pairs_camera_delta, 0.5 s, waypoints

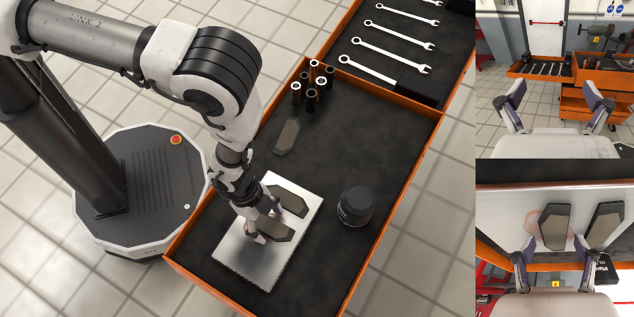R 71 151 990, 40 59 70, 53 -77 34, 69. L -84 -637 1225, 89 39 -22, -45 82 -36, 96. Camera 1774, -10 -46 -88

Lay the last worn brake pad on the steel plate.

R: position x=+4 y=-34 z=-12 rotation rx=-0.9 ry=-4.1 rz=-7.6 | L: position x=+0 y=+0 z=+0
